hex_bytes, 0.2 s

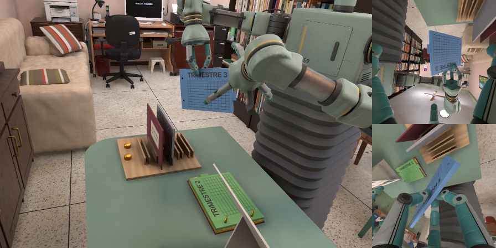R 61 261 908, 19 94 -29, 61 12 78, 2, tips 0 -13 147, 6 5 145, -4 5 146. L 160 240 748, -5 50 87, -80 50 -33, 142, tips 0 104 131, 90 -52 133, -90 -52 133. Base. Camera 567, 3 46 89, 100 -7 0

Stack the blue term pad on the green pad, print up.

7AB82681980D726699D688008008008008008008008008007F27F185B800800800000800800800800800800800800800800800800
